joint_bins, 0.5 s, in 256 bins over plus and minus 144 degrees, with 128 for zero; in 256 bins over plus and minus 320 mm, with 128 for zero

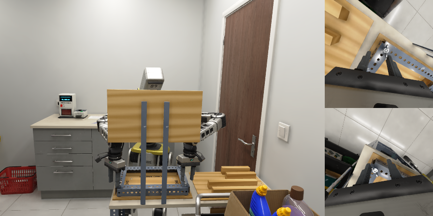R joints 85 -4 -86 37 -99 87 -108, 585 -17 78, 4 -2 -100, -52 -85 0, 46. L joints 100 66 -110 101 -89 73 70, 454 333 77, 10 -4 -99, 58 -81 9, 45. Torso joints 433. Base. Camera 1503 411 631, -96 -20 -17, -21 98 3

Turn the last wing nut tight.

127 135 128 146 128 129 139 105 127 128 129 120 130 128 120 104 128 128 128 128
